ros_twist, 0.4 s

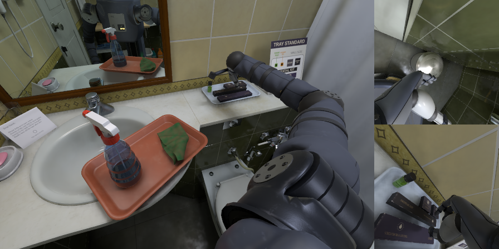R 470 -747 883, -19 -43 -88, 77 -62 14, 17, tips 15 24 124, 15 70 126, 6 43 68, -10 40 60, -21 40 55. L 260 243 483, 69 -70 -20, -22 -46 86, 96, tips 15 12 123, 21 -106 124, 4 -106 125, -13 -107 122, -28 -104 102. Base. Head -44 43. Camera 110 -58 1286, 53 -51 -68, -69 -72 0

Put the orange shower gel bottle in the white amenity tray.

right_twist: {linear: {x: -0.157, y: -0.097, z: 0.048}, angular: {x: -0.08, y: -0.98, z: -1.27}}
right_gripper: {position: 0.017}
right_thumb: {thumb_x: 0.000, thumb_y: -0.003, thumb_z: 0.000}
right_index: {index_x: 0.000, index_y: 0.000, index_z: 0.000}
right_middle: {middle_x: 0.000, middle_y: -0.003, middle_z: 0.010}
right_ring: {ring_x: 0.000, ring_y: 0.001, ring_z: 0.010}
right_little: {little_x: 0.002, little_y: -0.005, little_z: 0.005}
left_twist: {linear: {x: 0.000, y: 0.000, z: 0.000}, angular: {x: 0.00, y: 0.00, z: 0.00}}
left_gripper: {position: 0.096}
left_thumb: {thumb_x: 0.000, thumb_y: 0.000, thumb_z: 0.000}
left_index: {index_x: 0.000, index_y: 0.000, index_z: 0.000}
left_middle: {middle_x: 0.000, middle_y: 0.000, middle_z: 0.000}
left_ring: {ring_x: 0.000, ring_y: 0.000, ring_z: 0.000}
left_little: {little_x: 0.000, little_y: 0.000, little_z: 0.000}
cmd_vel: {linear: {x: 0.000, y: 0.000}, angular: {z: 0.000}}
head: {pan: 0.00, tilt: 0.00}
